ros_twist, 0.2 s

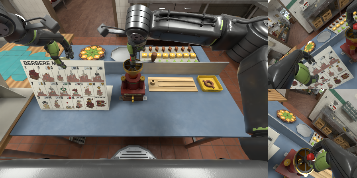R 504 6 296, 1 0 -100, 100 0 1, 16, tips 14 30 124, 23 62 125, 5 60 124, -10 43 56, -22 42 51. L 430 267 342, 0 0 -100, -100 1 0, 43, tips 15 -18 124, 24 -75 126, 6 -76 125, -10 -40 66, -22 -39 59. Base. Head 0 54. Camera 94 2 618, 58 0 -81, 0 -100 0

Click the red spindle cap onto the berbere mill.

right_twist: {linear: {x: 0.003, y: 0.001, z: 0.030}, angular: {x: 0.00, y: 0.00, z: 0.00}}
right_gripper: {position: 0.001}
right_thumb: {thumb_x: 0.000, thumb_y: 0.000, thumb_z: 0.000}
right_index: {index_x: 0.000, index_y: 0.000, index_z: 0.000}
right_middle: {middle_x: 0.000, middle_y: 0.000, middle_z: 0.000}
right_ring: {ring_x: 0.000, ring_y: 0.000, ring_z: 0.000}
right_little: {little_x: 0.000, little_y: 0.000, little_z: 0.000}
left_twist: {linear: {x: 0.002, y: 0.000, z: -0.001}, angular: {x: 0.00, y: 0.00, z: 0.00}}
left_gripper: {position: 0.043}
left_thumb: {thumb_x: 0.000, thumb_y: 0.000, thumb_z: 0.000}
left_index: {index_x: 0.000, index_y: 0.000, index_z: 0.000}
left_middle: {middle_x: 0.000, middle_y: 0.000, middle_z: 0.000}
left_ring: {ring_x: 0.000, ring_y: 0.000, ring_z: 0.000}
left_little: {little_x: 0.000, little_y: 0.000, little_z: 0.000}
cmd_vel: {linear: {x: 0.000, y: 0.000}, angular: {z: 0.00}}
head: {pan: 0.00, tilt: 0.00}
